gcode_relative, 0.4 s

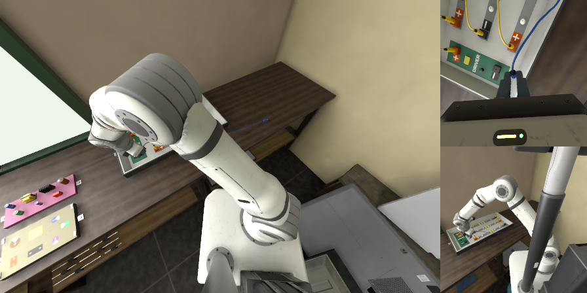R 319 529 106, 30 3 -95, -44 -88 -17, 11. Camera -8 153 686, 53 2 -85, 4 -100 0

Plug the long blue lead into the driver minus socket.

G91 G1 X17.8 Y42.5 Z-14.5 A-10.8 B-11.5 C5.4 S0.3
